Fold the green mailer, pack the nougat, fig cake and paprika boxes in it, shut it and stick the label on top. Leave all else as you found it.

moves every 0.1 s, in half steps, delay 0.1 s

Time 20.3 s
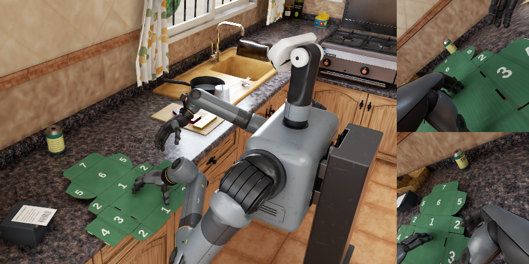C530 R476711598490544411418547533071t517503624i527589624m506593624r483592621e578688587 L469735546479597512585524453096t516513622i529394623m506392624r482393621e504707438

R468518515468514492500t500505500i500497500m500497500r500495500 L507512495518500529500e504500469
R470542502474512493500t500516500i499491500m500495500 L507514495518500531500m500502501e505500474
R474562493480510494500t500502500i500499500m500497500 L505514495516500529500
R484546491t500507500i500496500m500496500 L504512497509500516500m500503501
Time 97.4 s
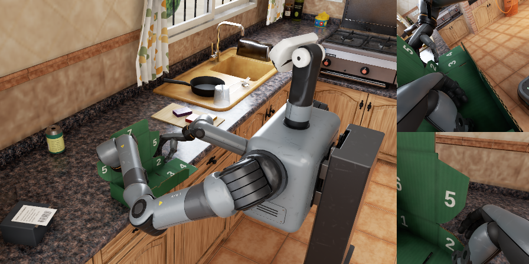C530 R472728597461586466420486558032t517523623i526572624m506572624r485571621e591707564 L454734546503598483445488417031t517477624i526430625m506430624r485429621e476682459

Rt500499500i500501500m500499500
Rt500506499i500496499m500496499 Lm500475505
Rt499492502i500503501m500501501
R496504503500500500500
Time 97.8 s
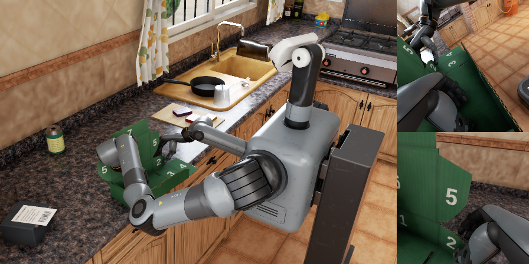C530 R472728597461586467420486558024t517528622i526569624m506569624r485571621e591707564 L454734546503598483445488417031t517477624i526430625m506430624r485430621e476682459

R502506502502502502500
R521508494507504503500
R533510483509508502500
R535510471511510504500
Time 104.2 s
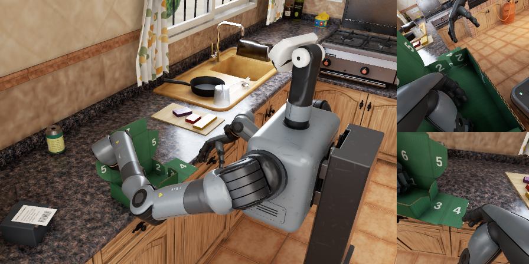C530 R523730589476585452432520570096t517488621i529606623m506607625r482607621e616710538 L454733546511596476444486418031t517477624i526430625m506429625r485430620e476678465

R495606503489510508500e527492484 L502526498
R489576496495506505500e513496485 Lr500499502
R491532498
Lr500498502
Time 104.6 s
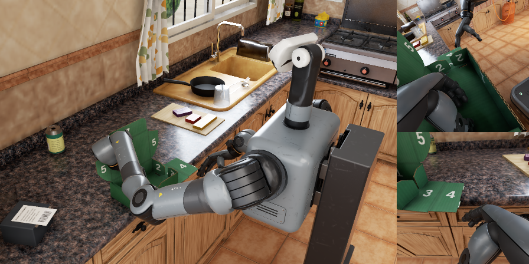C530 R523745589470581449434521572096t517488621i529606623m506607625r482607621e619709535 L454733547511597476444487418032t517477624i526430625m506428625r485430621e476678465

hold
Lm500477504
Lm500478504
R497502505 Lr500497501
Lm500479504
hold
Lm500480504
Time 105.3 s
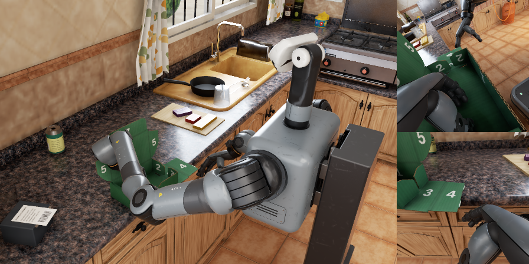C530 R523745589470581450434521572096t517488621i529606623m506607625r482607621e619709535 L454733546511597477444487418032t517477624i526430625m506427625r485430621e476678465

Lr500496501
hold
Lm500481504
hold
Lm500482504
Lr500495502
hold
R499504504 Lm500483504
hold
R497502505 Lm500484504
hold
Lr499494501
Lm500485504
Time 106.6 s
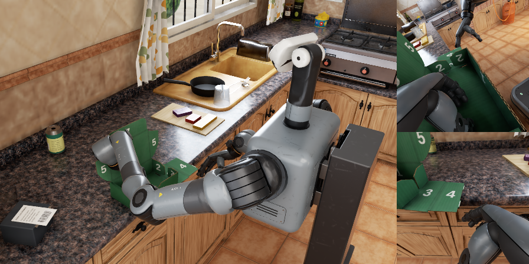C530 R523745589470581450434521572096t517488621i529606623m506607625r482607621e619709535 L454733547511597477444487418032t517477624i526430625m506428625r485430621e476678465

R495504503
Lr499493502
Lm500486504
hold
hold
Lm500487504
hold
Lr499492502
hold
Lm500488504
hold
hold
Lr499491502
Lm500489503
hold
hold
Lm500490503r499490502
hold
hold
hold
Lm500491503r499489502
hold
hold
hold
Lm500492503r499488503
hold
hold
hold
Lm500493503r499487503
hold
hold
hold
Lm500494503r499486502
hold
hold
Lm500495503
Lr499486503
hold
hold
hold
Lr499485503
Lm500495502
hold
Lm500496502
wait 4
Lm500497502r499484502
hold
Lm500497501
hold
hold
hold
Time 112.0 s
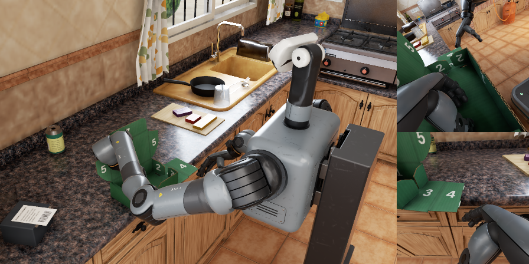C530 R523745589470581450434521572096t517488621i529606623m506607625r482607621e619709536 L454733547511597477444487418031t517477624i526430625m506428625r485429620e476678465

Lm500498502
Lr499484503
hold
hold
Lm500498501
hold
Lm500499501
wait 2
R486502491
R472500473e499502494 Lr499483504
R470488471500498500500e501500504 Lm500499501
R481476486502496500500
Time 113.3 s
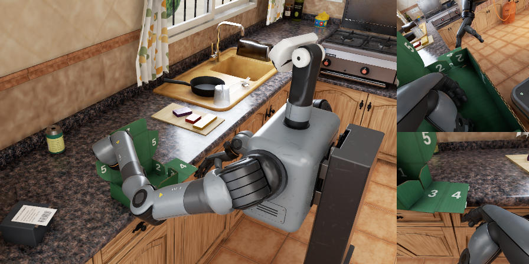C530 R519743584471581450433520572096t517488621i529606623m506607625r482607621e619709535 L454733547511597477444487418031t517477624i526430625m506428625r485429621e476679465

R492462500502492500500
R497452507502490500500t500504502i500496502m500496500r500496500 Lm500500501
R496448509504484499500t500500501i500498501m500499500r500499500
R492450510508476498500t500503501i500496501m500497500r500497500
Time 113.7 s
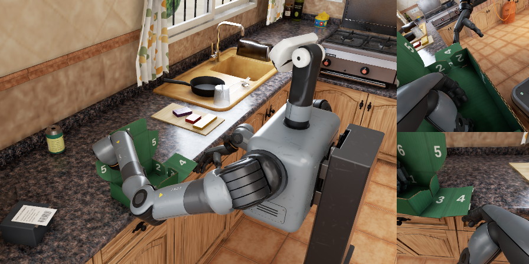C530 R519733584474583450428519567096t517489622i529604624m506605625r482604622e619709540 L454733547511597477444487418031t517477624i526430625m506429625r485430621e476679465

R489452508510470500500t500501500i500499500m500499500r500500499 Lr498482503
R487452507512468500500t500503501i500498501m500499500
R482462504515466501500i500500501m500498500r500499500 Lm500499500
R478472504515466501500i500499501m500499500 Lm500499500r498481503
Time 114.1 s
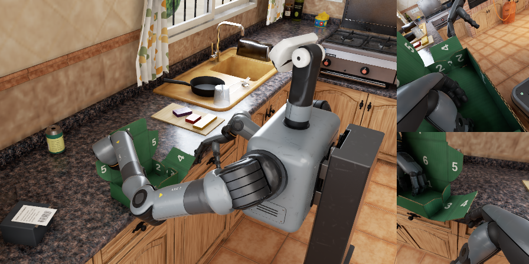C530 R517723585486587454415513550095t517491623i529602625m506604625r482604621e618707552 L454733547511597477444487418031t517477624i526430625m506429625r485430621e476679465

R478478502515468503500t499501500r500497500 Lm500500499
R476478503515468503500t499508502i500495501m500499500r500495500 Lr498481502
R474480503515468505500t500518503i499491501m500495500
R472482504515468505500t501527503i499486501m500491500r500495500
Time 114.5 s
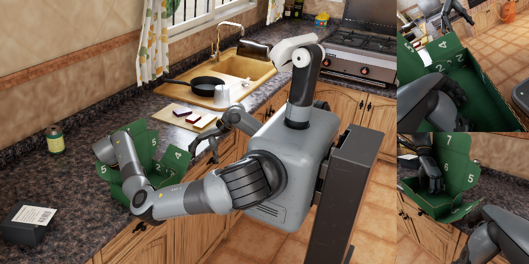C530 R513718585493592462404505529084t517498625i528595626m506602625r483599621e614705561 L454733547511597477444487418031t517477624i526430625m506429624r485429621e476679464

R470484504515468505500t501525502i499488501m500492501
R468486504514468507500t501522498i499489500m500492500r500496500
R466486503514468507500t500511498i500494499r500497500
R466486503514468507500t500509497i500495499m500495500r500496500
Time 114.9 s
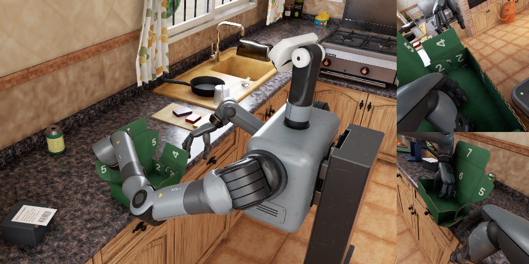C530 R507714585497596473400498502041t518527625i526579626m506591625r483594621e609703568 L454733547511597477444487418031t517477624i526430625m506429624r485429620e476679464

R464488503514468509500t499486498i500501498m500489500r501486500
R462490502514468509500t499491499i500499498m500488500r501484500 Lr498481504
R459492500512468508500t499486500i500503498m500492500r501490500
R459492500512468508500t500495500i500502499m500497500r500496500
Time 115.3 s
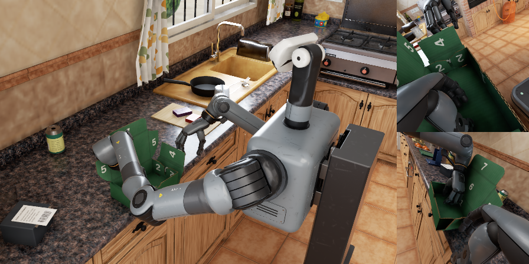C530 R500711585496598482403492477046t517516624i526578624m506580625r484580621e603700575 L454733547511597477444487418031t517477624i526430625m506429624r485429621e476679464

R457494500512468508500t500491500i501509500m500505500r500505500
R459496498510470508500t500498500i500504500m500500499r500501500
R460498496510472508500t500497500i501506500m500502500r500502500
R463498497510472508500
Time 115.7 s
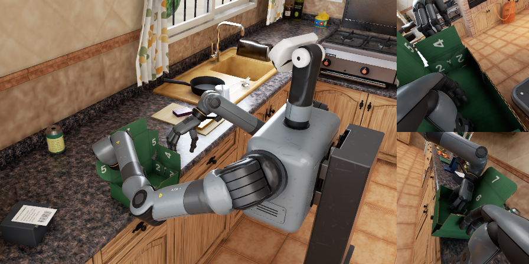C530 R493710584493599489410489458054t517512624i527583624m506582624r484582621e595697579 L454733547511597477444487418031t517477624i526430625m506429624r485429621e476679464

R471500500505480507500m500501500r500501500
R484502501
hold
Ri500500501
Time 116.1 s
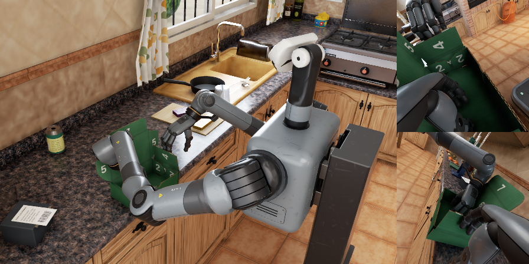C530 R489709583491599491414487450056t517511624i527585624m506582624r484583621e592696581 L454733547511597477444487418031t517477624i526430625m506429624r485429621e476679464

Rm500499500r500499500
R485506497499494504500t500501499i500498500r500497500 Lr498480503
R471510487496484511500t501510499i499493500m500497500r500496500
R464514481493478516500t501518497i499489499m500495499
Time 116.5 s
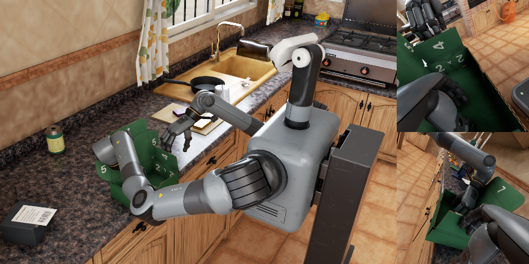C530 R487709582487599489418483445052t517513623i527582625m506581624r484580621e590697580 L454733547511597477444487418031t517477624i526430625m506429624r485429621e476679464

R463518479491476518500t502527494i499484498m500491498r500498500
R465526478491480516500t499496500i500499500m500499500
R469534478490482512500t499489502i500503500m500501501r500498500
R475544476491486508500i501506501m500504502 L501528496493500497500
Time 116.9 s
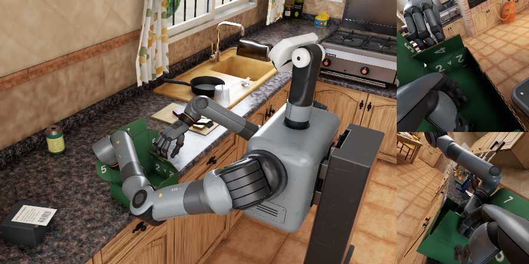C530 R480714576478595480430470435035t517523622i526572624m506576624r485578621e586699578 L454733547511597477444487418031t517477624i526430625m506429624r485429621e476679464

R479550478495492505500t500495501m500500501r500497500 L501528496496500501500
R484544483503496495500 L501528494498500502500
R488534490513498485500t500502500e483500497 L501528494498500502500
R489526498520498480500t500504500i500499500r500498500 L501528496496500503500
